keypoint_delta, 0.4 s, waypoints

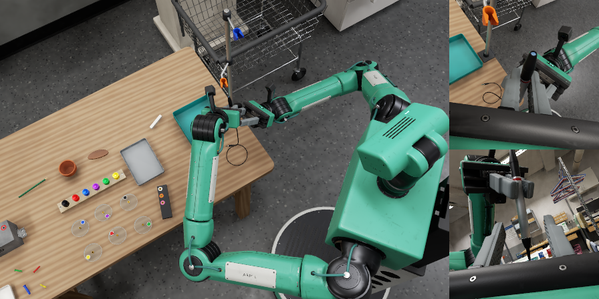R -7 1196 655, -72 -53 -45, -65 28 71, 50. L -22 1144 662, 31 67 68, 95 -20 -23, 11. Camera 1628, -4 91 41, 100 4 0

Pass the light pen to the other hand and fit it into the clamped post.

R533503528500500499500500499 L501500501488501504509497499
